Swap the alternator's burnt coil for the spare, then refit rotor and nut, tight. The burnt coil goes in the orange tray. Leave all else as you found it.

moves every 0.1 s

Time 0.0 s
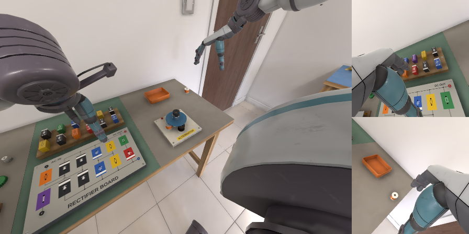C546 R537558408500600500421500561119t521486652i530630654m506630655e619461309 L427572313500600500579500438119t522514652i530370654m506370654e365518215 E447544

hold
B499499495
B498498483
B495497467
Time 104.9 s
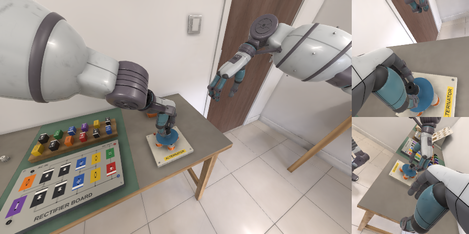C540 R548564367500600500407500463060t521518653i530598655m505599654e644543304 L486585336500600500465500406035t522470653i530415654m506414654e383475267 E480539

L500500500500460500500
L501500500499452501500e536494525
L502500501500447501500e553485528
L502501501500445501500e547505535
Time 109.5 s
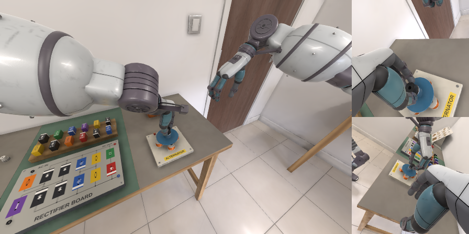C540 R548564367500600500407500464060t521518653i530598655m505599654e644543304 L486585336499600500471500404021t520463653i530420655m505423653e373498274 E480539

L501500499500538499500t504489497i499511497m501504499
L501500499499534499500
L501500499499533499500e490509494
L501500499499532498500e490522499
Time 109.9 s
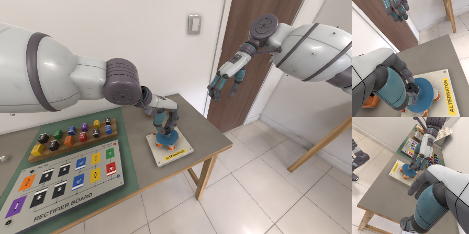C540 R548564367500600500407500463060t521518653i530598655m505599654e644543304 L486585336499600501428499430021t521463653i530420655m506424654e367502269 E480539

L501500498500531499500e488545505
L501500498499531499500e489561511
L501500498499532500500
L501501498499536500500
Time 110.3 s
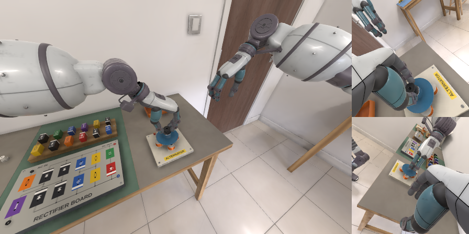C540 R548564366500600500407500463060t521518653i530598655m505599654e644543303 L486585336500600501405500468021t521463653i530421655m506424654e363521272 E480539

L501501498499539500500
L500501498498543500500
L500501498499548501500e530525531
L501500498499553501500
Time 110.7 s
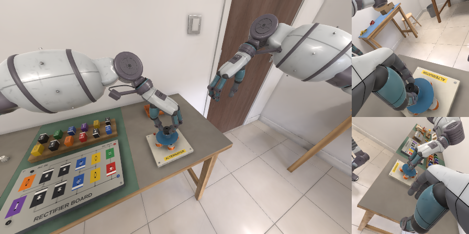C540 R548564367500600500407500463060t521518653i530598655m505599654e644543304 L486585336501600501404500527021t521464653i529421654m506424654e370535281 E480539

L501500498499556502500e546510538
L501500498499557502500e548501536
L500500498499557502500e549491533
L500500499499558502500e549485529
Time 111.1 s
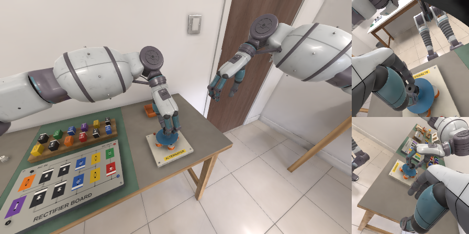C540 R548564366500600500407500463060t521518653i530598655m505599654e644543304 L486584336502600501451500587021t521465653i529422654m506425653e387537295 E480539

L500499499500558503500t504486497i500507498e549463524
L500499499500549503500e542450516
L500498499500528503500e525461507
L499499499500510502500
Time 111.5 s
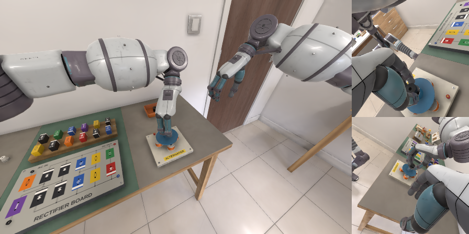C540 R548564367500600500407500463060t521518653i530598655m505599654e643543304 L486584336501600500513500599021t524465653i530422654m506426653e402523301 E480539

hold
hold
L499499499500499501500t500491498i500505499m500501500
L499499499500498501500t500499500i500501500m500501500
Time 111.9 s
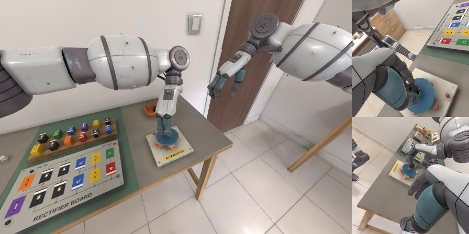C540 R548564366500600500407500463060t521518653i530598655m505599654e644543304 L486584336501600500514500599021t523465653i530422654m506425653e403522301 E480539

L499499499500496501500t501501500i500499500m500499500
L499500499500490501500
L499500499500473500500t501500500i500499500m500499500e483499492
L499501499500455500500t501500500i500498500m500498500e467499483
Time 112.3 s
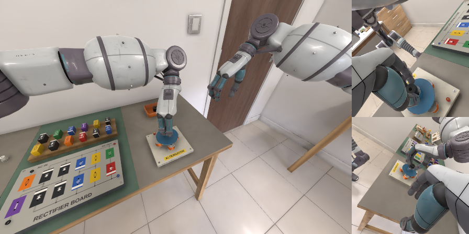C540 R548564366500600500407500463060t521518653i530598655m505599654e644543304 L486584336500600500497500600025t523468654i530421655m506425653e400522300 E480539

L498500499500445500500t500503500i500496500m500496500e457498476
L498500499500442499500t499504499i500495500m500492500e453495471
L499499500500442498500m500493501
Re500502500 L500500500500443498500t498500500m500495501e454487463
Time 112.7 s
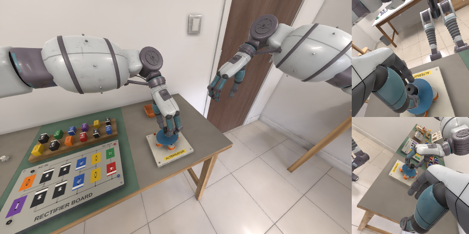C540 R548564367500600500407500463060t521518653i530598655m505599654e644543304 L486585335498600500427499569034t523471653i530416655m506417653e383520290 E480539

L500499500501443498500i500499500
L500499499501444498500e468464461
L500499499501449498500m500499500
L501498500501455498500t500499500e492448470
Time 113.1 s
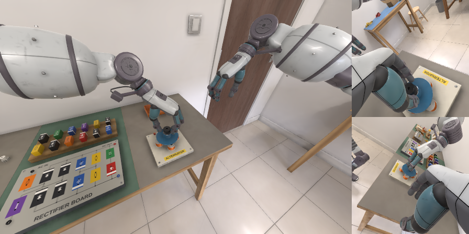C540 R548564367500600500407500463060t521518653i530598655m505599654e644543304 L486585335499600500400499499035t521470653i530415655m506415654e371507276 E480539

L501498500501461498500
L501498500501469499500e517439481
L501499500501476499500
L501499500501479500500
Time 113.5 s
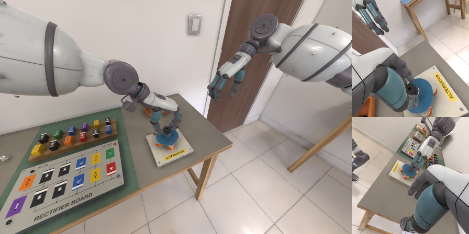C540 R548564367500600500407500463060t521518653i530598655m505599654e644543304 L486585335500600500411500455034t522470653i530415655m506415654e376484268 E480539

L499500500501480500500e534449489
L500499500501481500500e536453490
L500500499500481500500e529466493
L500499499500481500500e518481496
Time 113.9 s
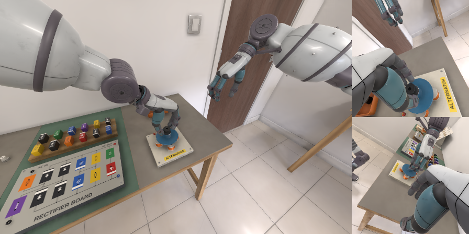C540 R548564367500600500407500463060t521518653i530598655m505599654e644543304 L486585335500600500427500432034t522469653i530415655m506415654e389467264 E480539

L500501499499481500500e502499500
L500500500500482500500e490512504
L500501501500482500500e485520507
L500500501500481500500e485523509
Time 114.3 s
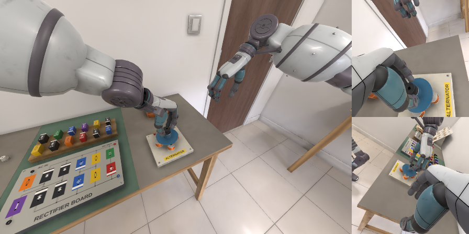C540 R548564367500600500407500463060t521518653i530598655m505599654e644543304 L486585335500600500447500415034t522469653i530415655m506415654e387469265 E480539

L500501500500476500500e488526513
L500500501500467501500
L501500501500459501500
L502500500500453501500e541489523
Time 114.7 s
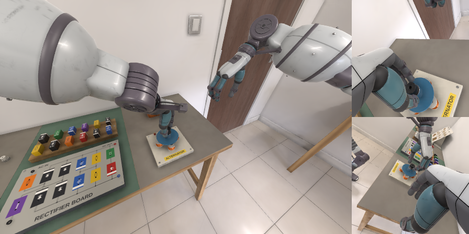C540 R548564367500600500407500463060t521518653i530598655m505599654e644543304 L486585336500600500488500401034t522469653i530415655m506415654e388476271 E480539

L502501500500450501500
L501501501500448501500e537515535
L500502500500447501500e527538542
L498503500499445501500
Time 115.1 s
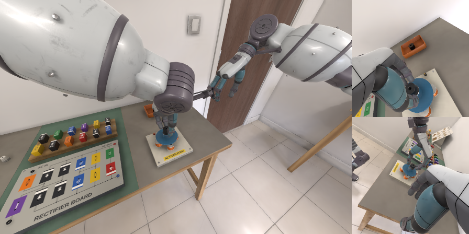C540 R548564367500600500407500464060t521518653i530598655m505599654e643543304 L486585336501600501557500418034t522469653i530415655m506415654e400481284 E480539

L499502500499444501500
L501501500499443501500e544507523
L501501499499443501500
L500501499498452501500
